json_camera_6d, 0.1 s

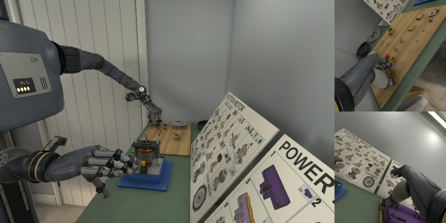R -108 151 369, 77 60 19, 63 -71 -32, 96, tips 15 -12 123, 21 106 124, 4 106 125, -13 107 122, -28 104 102. L -82 79 1020, 1 96 28, -84 -14 52, 18, tips 15 -31 124, 23 -63 125, 6 -63 125, -10 -41 63, -21 -39 58. Base. Camera 372, -1 -96 -28
{"right": {"position": [-0.108, 0.151, 0.369], "rotation": [0.058, -0.367, 0.929, 0.631, -0.707, -0.319], "gripper": 0.096, "thumb": [0.015, -0.012, 0.123], "index": [0.021, 0.106, 0.124], "middle": [0.004, 0.106, 0.125], "ring": [-0.013, 0.107, 0.122], "little": [-0.028, 0.104, 0.102]}, "left": {"position": [-0.082, 0.079, 1.020], "rotation": [-0.537, 0.241, -0.808, -0.844, -0.142, 0.518], "gripper": 0.018, "thumb": [0.015, -0.031, 0.124], "index": [0.023, -0.063, 0.125], "middle": [0.006, -0.063, 0.125], "ring": [-0.010, -0.041, 0.063], "little": [-0.021, -0.039, 0.058]}, "base": [0.000, 0.000, 0.000]}

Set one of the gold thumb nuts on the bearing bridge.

{"right": {"position": [-0.108, 0.151, 0.369], "rotation": [0.058, -0.366, 0.929, 0.632, -0.707, -0.318], "gripper": 0.096, "thumb": [0.015, -0.012, 0.123], "index": [0.021, 0.106, 0.124], "middle": [0.004, 0.106, 0.125], "ring": [-0.013, 0.107, 0.122], "little": [-0.028, 0.104, 0.102]}, "left": {"position": [-0.082, 0.075, 1.017], "rotation": [-0.531, 0.242, -0.812, -0.847, -0.140, 0.512], "gripper": 0.003, "thumb": [0.016, -0.045, 0.119], "index": [0.023, -0.057, 0.123], "middle": [0.006, -0.057, 0.122], "ring": [-0.010, -0.041, 0.061], "little": [-0.020, -0.039, 0.056]}, "base": [0.000, 0.000, 0.000]}
